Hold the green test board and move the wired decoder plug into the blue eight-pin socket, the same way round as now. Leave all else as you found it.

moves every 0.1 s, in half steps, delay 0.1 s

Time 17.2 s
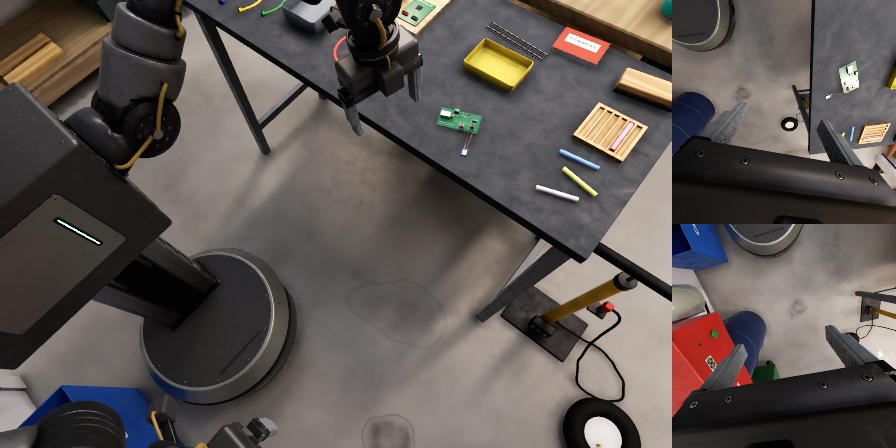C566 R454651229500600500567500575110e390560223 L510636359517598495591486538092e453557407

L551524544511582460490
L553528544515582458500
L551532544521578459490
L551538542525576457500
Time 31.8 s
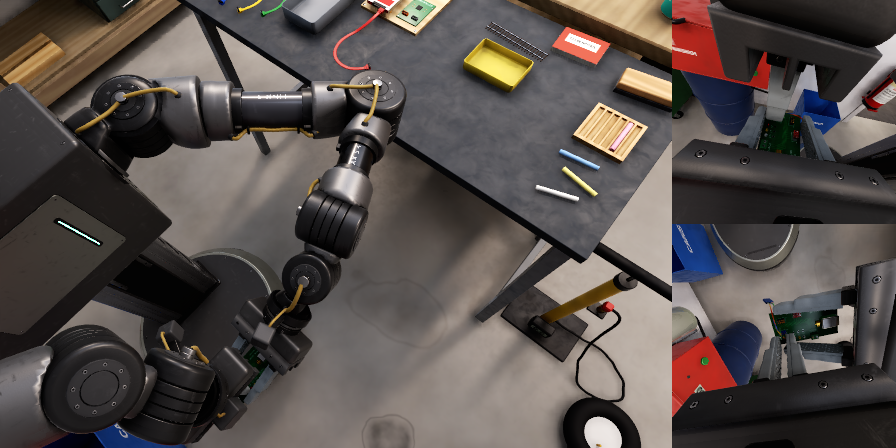C566 R449659251501600502567498575009e393562227 L446661254441546434425500567049e502636361

R498504500
R498506500
R498508500
R500510500
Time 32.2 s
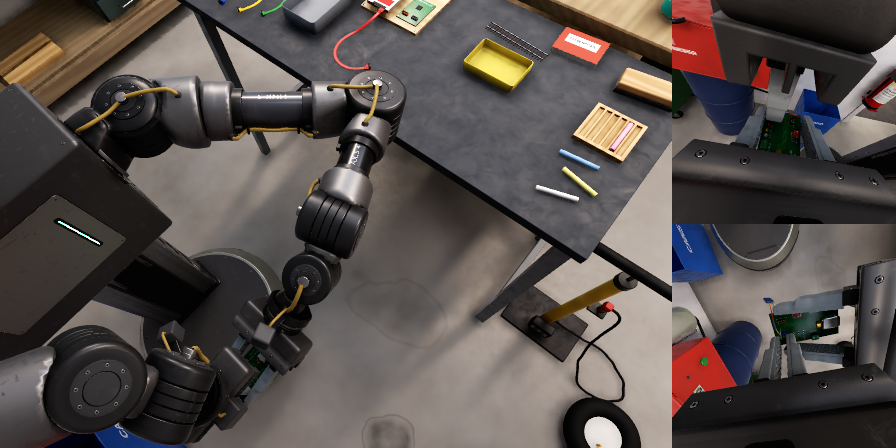C566 R449660251501600502567498575009e393562227 L446662254441546434425500567049e502636361

R500510500
R500510500
R498512500
R498514500
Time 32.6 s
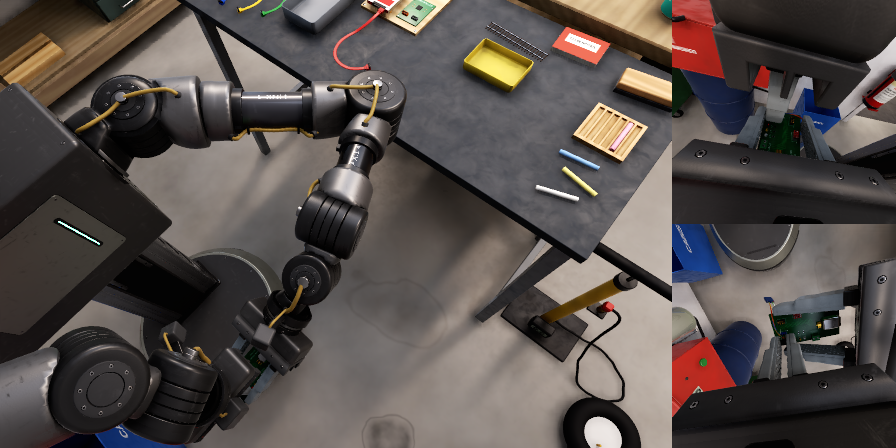C566 R449661251501600502567498575009e393563227 L446662254441546434425499567049e502636360

R498514500
R500514500
R500514500
R500514500
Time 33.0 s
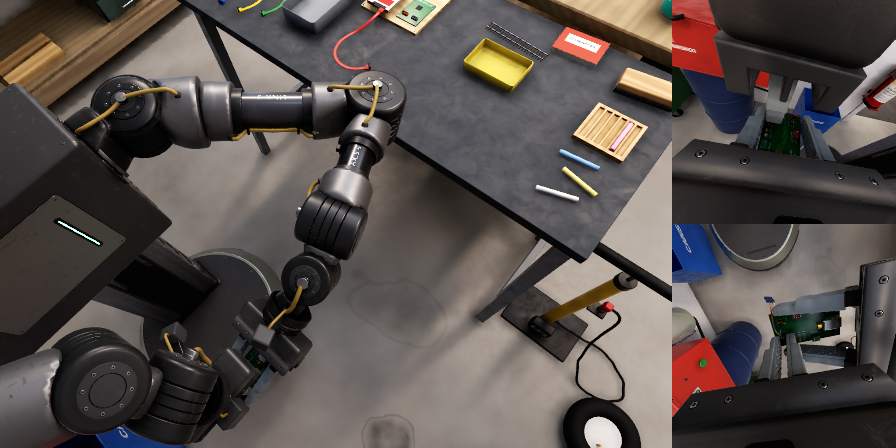C566 R449661251501600502567498575009e394563227 L446662254441547434425499567049e503636360

hold
hold
hold
hold
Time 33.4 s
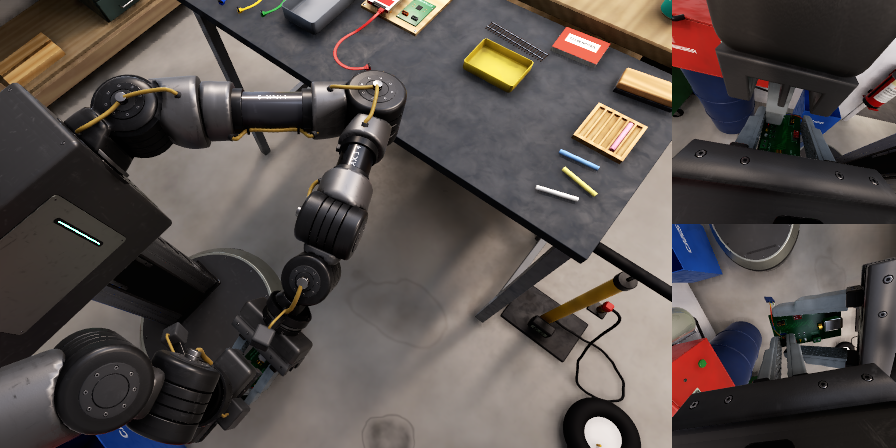C566 R449662251501600502567498575009e394563227 L446662254441547434425500567049e503636360

hold
R498508500
R498504500
R500500500
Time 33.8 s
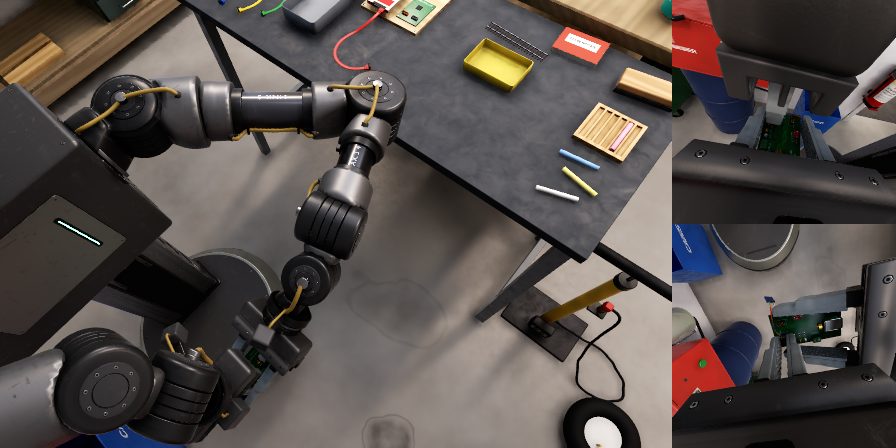C566 R449662251501600502567498575009e394563227 L446662254441546434425500567049e503636360

R500496502498500500500
R500494502
R500494502
hold
